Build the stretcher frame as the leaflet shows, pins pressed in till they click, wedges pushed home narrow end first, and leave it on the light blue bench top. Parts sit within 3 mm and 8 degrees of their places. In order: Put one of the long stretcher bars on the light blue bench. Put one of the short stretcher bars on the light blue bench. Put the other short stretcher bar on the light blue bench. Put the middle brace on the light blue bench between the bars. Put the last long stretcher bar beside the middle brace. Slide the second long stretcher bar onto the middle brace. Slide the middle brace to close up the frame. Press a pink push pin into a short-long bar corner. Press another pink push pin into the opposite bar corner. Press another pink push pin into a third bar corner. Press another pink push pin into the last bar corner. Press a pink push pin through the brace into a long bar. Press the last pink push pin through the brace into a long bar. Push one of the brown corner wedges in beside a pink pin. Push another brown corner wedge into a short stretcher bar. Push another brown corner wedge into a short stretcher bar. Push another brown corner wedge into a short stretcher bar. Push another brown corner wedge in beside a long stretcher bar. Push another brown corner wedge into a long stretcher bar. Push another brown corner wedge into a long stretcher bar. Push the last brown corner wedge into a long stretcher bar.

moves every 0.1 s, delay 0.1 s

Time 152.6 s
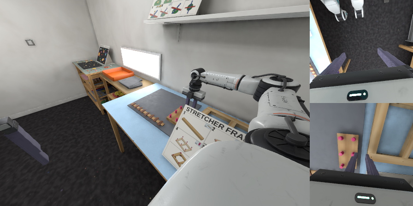C535 R555617389500600499568499426032e597542325 L416570270500600500429500429128e389517201 E455535

R485504507
R494504502
hold
R500501500501499500500
hold
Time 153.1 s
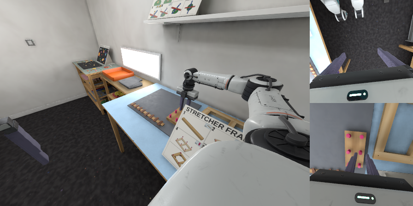C535 R549618392500600500568499426032e590544330 L416570270500600500429500429128e389517201 E455535

hold
hold
R500501500
R500503501
R499509502
R499515502
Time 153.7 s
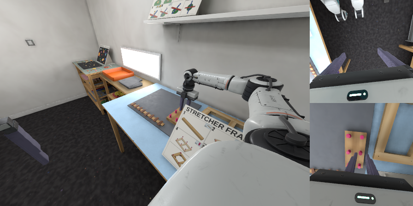C535 R549619392500600500568500427032e591544330 L416570270500600500429500429128e389517201 E455535

R499517502
R499516501
R499514501500500501500
R500512501
R500509500
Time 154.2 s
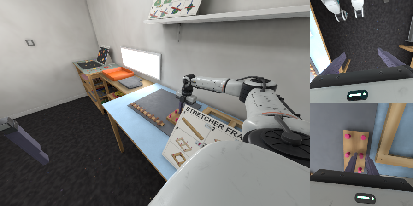C535 R548627393500600500568500427032e589545331 L416570270500600500429500429128e389517201 E455535

R500506500
R500503500
hold
hold
R500500500500500500468
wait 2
